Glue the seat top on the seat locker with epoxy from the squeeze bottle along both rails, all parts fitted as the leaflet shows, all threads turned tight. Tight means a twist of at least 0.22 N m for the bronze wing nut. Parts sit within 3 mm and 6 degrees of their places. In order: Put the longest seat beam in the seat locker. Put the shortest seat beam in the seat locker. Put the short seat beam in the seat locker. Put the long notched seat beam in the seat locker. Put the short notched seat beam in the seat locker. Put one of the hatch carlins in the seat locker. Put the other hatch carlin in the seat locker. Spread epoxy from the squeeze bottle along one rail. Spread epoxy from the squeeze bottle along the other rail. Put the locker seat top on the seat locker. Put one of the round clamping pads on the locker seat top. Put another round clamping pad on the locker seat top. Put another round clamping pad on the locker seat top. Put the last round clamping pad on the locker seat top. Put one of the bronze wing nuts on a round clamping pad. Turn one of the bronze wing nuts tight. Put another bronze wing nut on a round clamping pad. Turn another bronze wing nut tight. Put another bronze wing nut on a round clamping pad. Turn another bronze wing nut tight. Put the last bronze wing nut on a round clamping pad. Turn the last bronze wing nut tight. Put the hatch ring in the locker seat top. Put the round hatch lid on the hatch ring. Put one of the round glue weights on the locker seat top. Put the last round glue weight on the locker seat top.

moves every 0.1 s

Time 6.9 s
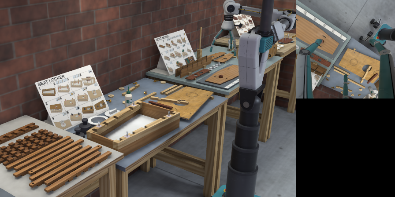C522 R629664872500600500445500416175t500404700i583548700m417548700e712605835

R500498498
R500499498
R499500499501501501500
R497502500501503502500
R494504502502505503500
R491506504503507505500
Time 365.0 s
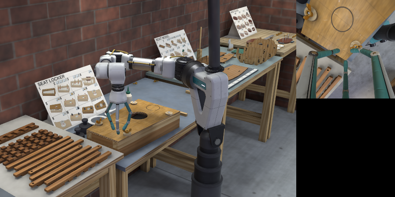C522 R467706666500600500591500457044t500471699i524511699m475515699e457647752

R528491497500421500500i501503500
R530495508500421500500
R528497516500421500500i500503500
R523498523500421500500e507503521
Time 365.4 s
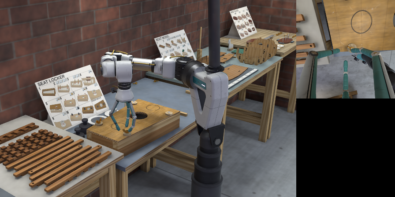C522 R475705666500600500592500538046t500471699i525514699m475515699e456648751

R517499527500421500500
R509499529500421500500
R503499530500421500500
R495499528500421500500
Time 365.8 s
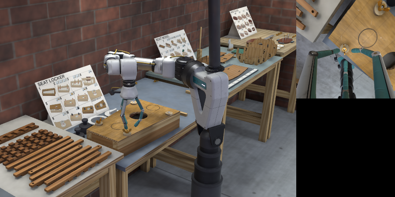C522 R479705675500600500534500594046t500471699i525515699m475515699e459649759

R489499524500420500500
R484499518500420500500e512503525
R482499510500420500500
R483500501500421501500
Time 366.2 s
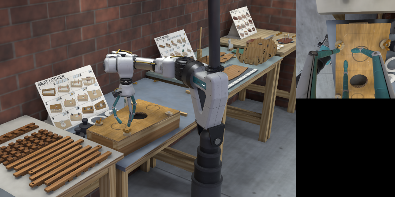C522 R475705682500600500452501588046t500471699i525515699m475515699e462650767

R487501492500421501500
R491505486500421501500
R495509482500420500500
R499512480500420500500e493508485
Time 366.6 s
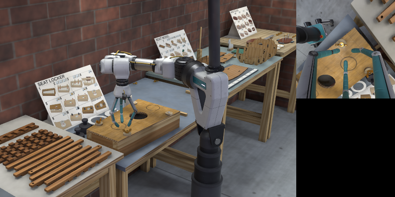C522 R471706679500600500403500523046t500471699i525515699m475515699e461653764

R503512482500434500500
R508509489500476501500
R511506496500521501500
R512502500500555501500
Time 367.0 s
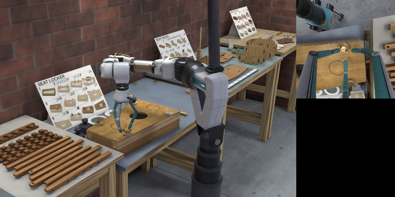C522 R472709675500600500402500481046t500471699i525515699m475515699e459654760

R510501500500572500500
R507500498500577500500e501498502
R504499497500579500500e501497502
R501499498500579500500e502496504
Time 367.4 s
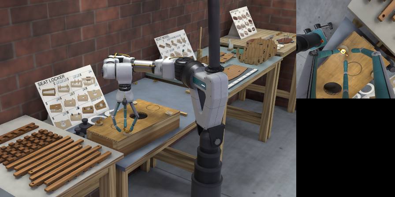C522 R474710675500600500416500555046t500471699i525515699m475515699e459654760

R499499501500580500500
R499499505500580500500
R500499508500580500500
R504499511500580500500
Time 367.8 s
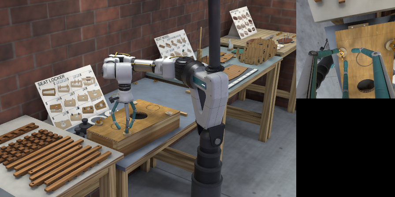C522 R474710676500600500485500599046t500470700i525515699m475515699e460653761

R508499512500579500500e507497516
R514499512501579500500
R519499509501579500500
R524499504501580500500
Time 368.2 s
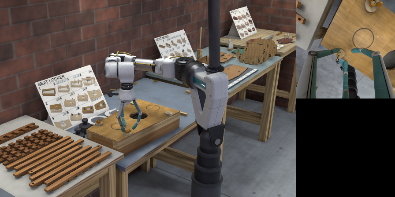C522 R477710679500600500563500578047t500468700i525515699m475515699e461653765

R526499497501580500500t500503499
R526499488501580500500t500504499e492497484
R523499480500579500500t500505499e490495476
R517499473500580500500e489493469
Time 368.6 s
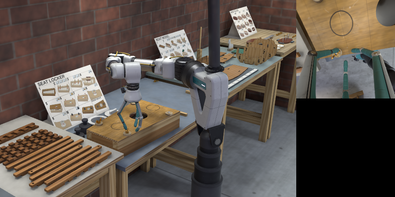C522 R484710677500600500600500505048t500468700i525515699m475515699e459652760

R510499468500580500500t500506499
R500499465500580500500
R495498468500565500500t500506499
R499494482500524500500t500506499
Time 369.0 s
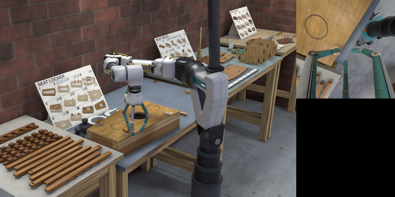C522 R485710668500600501572501430046t500470700i525515699m475515699e456650749

R506489498499479500500
R511486511499445500500
R509485519499428500500
R500488523500423500500t500499500e508501530
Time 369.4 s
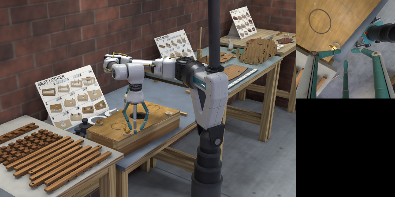C522 R487707668500600500591500458043t500475699i525515699m475515699e456650749

R490491524500421500500t500496500e511501534
R480495520500421500500t500496501
R474497514500421500500
R470499506500421500500
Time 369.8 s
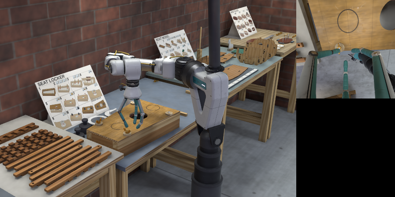C522 R482705675500600500592500538046t500471699i525515699m475515699e459650758

R469499499500421501500
R471499492500420501500
R475499486500420501500e497502493
R480499480500420501500
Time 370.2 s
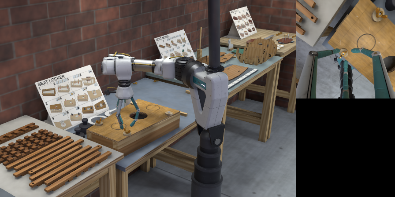C522 R473705674501600500533500594046t500471700i525515699m475515699e459652759

R486499476500421501500
R494499475500421501500e494492481
R502499477500421501500e495488483
R510499483499420500500e497490489
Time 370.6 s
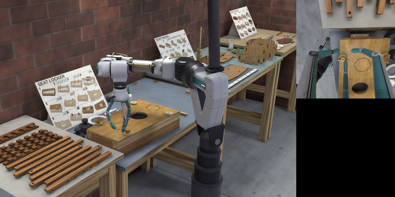C522 R469705667500600500452500588046t500471700i525515699m475515699e457651752

R515501490499420500500
R518505497500421500500
R519509503500421500500
R519512507500421500500
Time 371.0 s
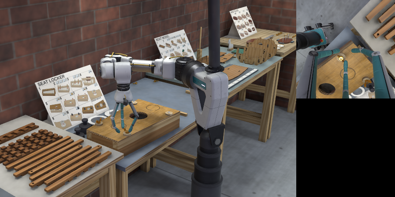C522 R474706665500600500403500523046t500471700i525515699m475515699e456651749

R516512510500433500500
R508509511500470500500
R502506511500511500500e505502517
R500503509500541500500e505499516
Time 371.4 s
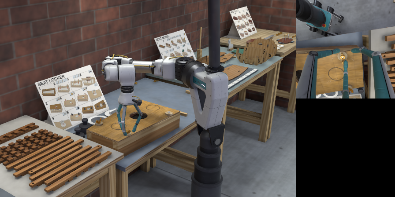C522 R477710668500600500403500477046t500471700i525515699m475515699e457653752

R502501507500556500500e504498513
R505500504500560500500e502499507
R506500500500562500500m496498501e501499502
R505499495500562500500m496497501e499499497
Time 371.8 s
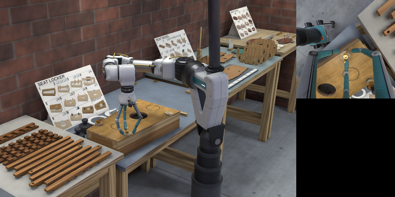C522 R477710670500600500407500536045t500471700i525515699m477517699e457652754

R503499490500563500500m495496501e498499492
R499499487500563500500e497499492
R495499486500557500500m496495500
R495499489500541500500m497494500
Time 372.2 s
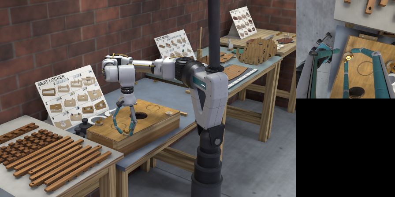C522 R477710667500600500448500585048t500471700i525515699m473518700e456652751

hold
Rm500493499
Rm502494499
Rm503495499
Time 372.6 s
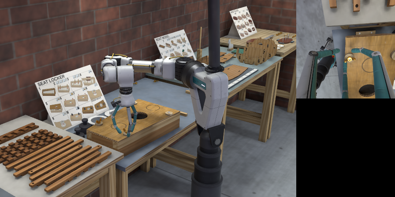C522 R476710666500600500466500594048t500471700i525515699m470514700e456652750

Rm504496499
Rm505496499
R501499498499503500500m506496499
R499499498499510500500
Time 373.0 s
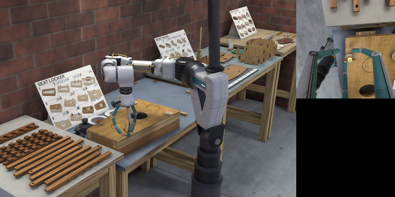C522 R476710665500600500466500594047t500471700i525515699m472513700e456652750

R497500497499516500500m506497498
R496500498500521500500m505498498
R495499499500522500500m505498498
R495499500500523500500
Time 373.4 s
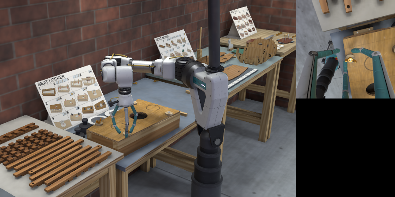C522 R475710665500600499484501599046t500471700i525515699m474514699e456652750

R495499501500523500500
R495499501500523501500m504498499
R495499501500523501500
R495498502500523500500
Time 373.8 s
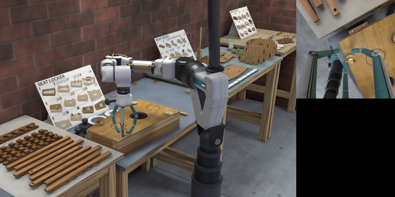C522 R473710665500600499508501600046t500471700i525515699m474514699e456652751

R495498503500524500500
R495499503500524500500
R495499504501525500500m504498500
R495499504501527500500m505498500e502497509
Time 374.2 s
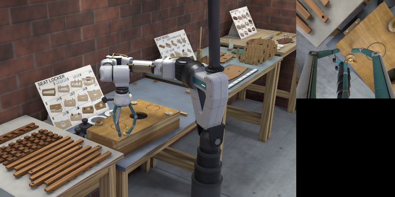C522 R471710666500600499533501594047t500471700i525515699m474515699e457652753

R496499506500528500500
R496499506500529500500m506497499
R497499507500529500500
R497499507500530500500
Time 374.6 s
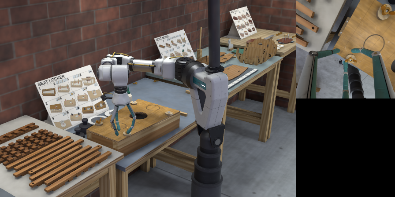C522 R470710668500600499560500580047t500471700i525515699m473516700e458651755

R498499508500530500500m507496498
R498499508501530501500
R499499508501529501500
R499499508501529501500m508495498
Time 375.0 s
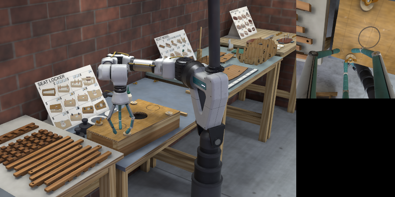C522 R469710671500600500582500557048t500471700i525515699m472517700e458651757

R499499509500529500500m509494498
R500499509500530500500m510493498
R501499500500500500500m511492497
hold
